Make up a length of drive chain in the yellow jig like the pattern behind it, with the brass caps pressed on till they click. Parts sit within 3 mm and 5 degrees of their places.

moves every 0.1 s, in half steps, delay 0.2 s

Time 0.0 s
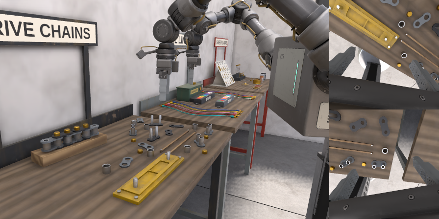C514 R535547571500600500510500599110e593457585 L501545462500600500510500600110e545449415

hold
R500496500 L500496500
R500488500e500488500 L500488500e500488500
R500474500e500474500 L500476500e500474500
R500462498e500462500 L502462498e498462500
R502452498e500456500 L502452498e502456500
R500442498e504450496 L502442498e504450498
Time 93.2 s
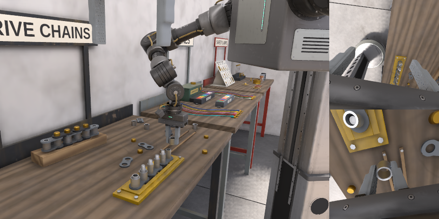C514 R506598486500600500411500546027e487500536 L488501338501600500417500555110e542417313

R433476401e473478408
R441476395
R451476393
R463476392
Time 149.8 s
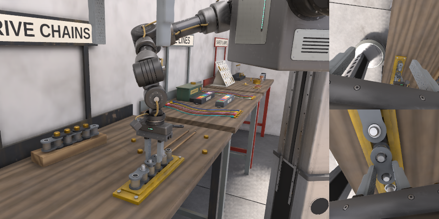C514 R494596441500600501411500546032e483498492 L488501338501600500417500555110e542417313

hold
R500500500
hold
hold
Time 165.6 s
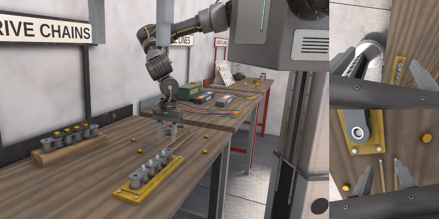C514 R505594490500600500404500528044e488495543 L488501338501600500417500555110e542417313

R505514610500480500500e561484609
R505514612500478500500e567480605
R507514610500478500500
R505514610500478500500e587490595
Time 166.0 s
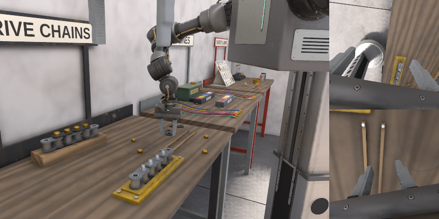C514 R506597512500600500401500514044e500492565 L488501338501600500417500555110e543417313

R507514608500480500500
R505512600500480502500
R505510588500482502500
R503510572500486500500
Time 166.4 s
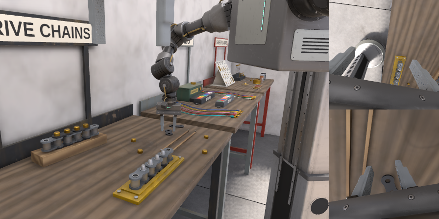C514 R508600534500600500400500500044e516489583 L488501338501600500417500555110e543417313

R503508556500488500500
R499504540500492500500
R500502528500496500500
hold
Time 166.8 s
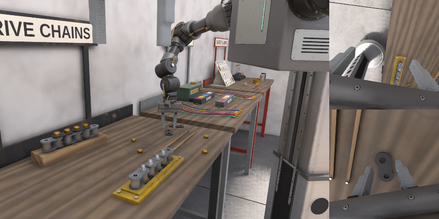C514 R508602548500600500401500490044e525487589 L488501338501600500417500555110e543417313

R502500504
hold
hold
hold
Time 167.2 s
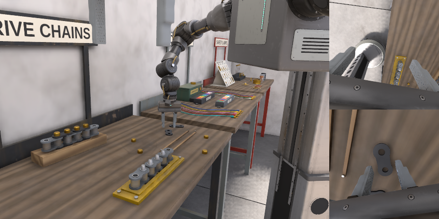C514 R508602550500600500401500489044e526487590 L488501338501600500417500555110e542417313

R500512498500502500500
R500524498500506500500
R500530500500508500500
R500528500
R500524500
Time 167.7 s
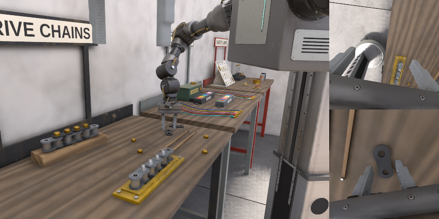C514 R508606550500600500400500492044e525489588 L488501338501600500417500555110e543417313

R502516500500502500500
R502508500
hold
hold
